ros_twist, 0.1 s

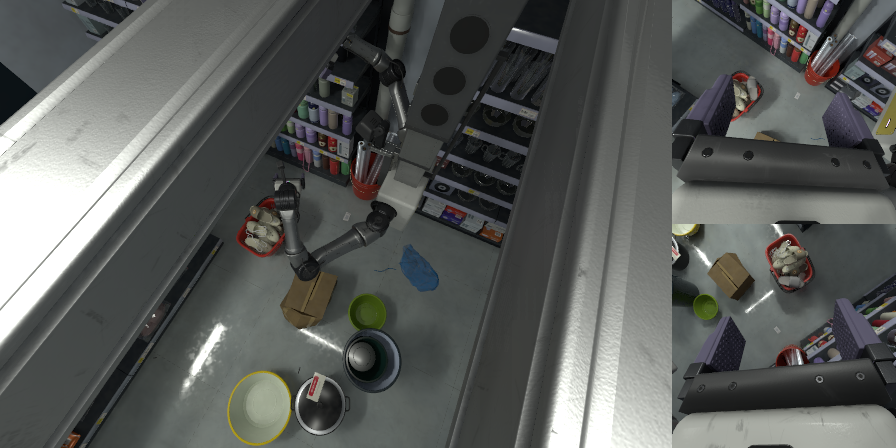R 585 -267 1544, 35 54 -77, 88 -47 7, 94. L 425 294 1510, 41 -73 -55, -88 -47 -3, 94. Base. Camera -8 765 2518, 16 -34 -92, -90 -44 0

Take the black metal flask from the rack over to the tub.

right_twist: {linear: {x: 0.082, y: -0.043, z: -0.042}, angular: {x: -0.27, y: -0.26, z: -0.64}}
right_gripper: {position: 0.094}
left_twist: {linear: {x: 0.000, y: 0.000, z: 0.000}, angular: {x: 0.00, y: 0.00, z: 0.00}}
left_gripper: {position: 0.094}
cmd_vel: {linear: {x: 0.000, y: 0.000}, angular: {z: 0.00}}
